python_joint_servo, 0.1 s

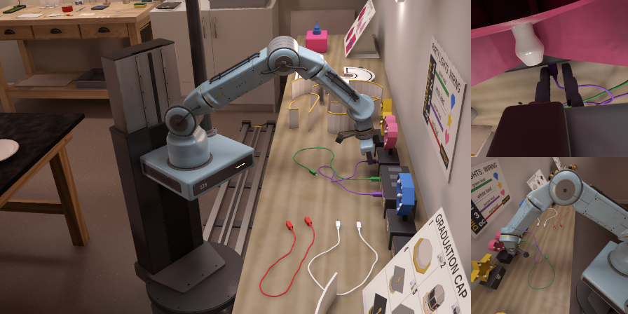R joints -32 53 15 84 -35 38 15, 543 420 47, 19 13 -97, 58 -82 0, 18. Torso joints 494. Base. Camera 1307 -903 888, -65 59 -48, 70 72 -7
arm.servo_j([-0.567, 0.932, 0.263, 1.464, -0.607, 0.662, 0.264])
arm.gripper.move(0.018)
torso.move(0.494)
base.move(0.000, 0.000, 0.000)

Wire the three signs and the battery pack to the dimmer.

arm.servo_j([-0.568, 0.931, 0.262, 1.465, -0.607, 0.663, 0.266])
arm.gripper.move(0.024)
